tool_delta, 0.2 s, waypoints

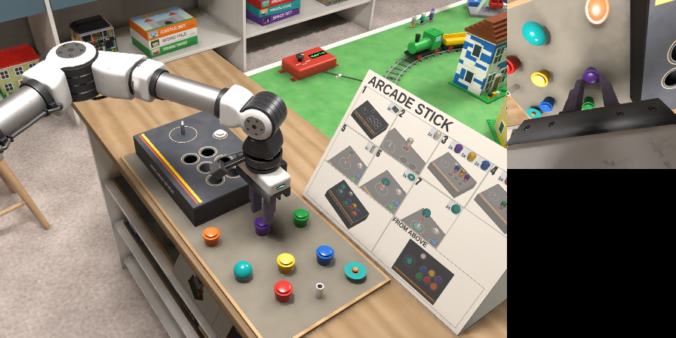R 16 709 722, 0 100 0, -56 0 83, 30. Camera 773, 0 64 77, 100 0 0

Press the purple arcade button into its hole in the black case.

R500499512500500500500
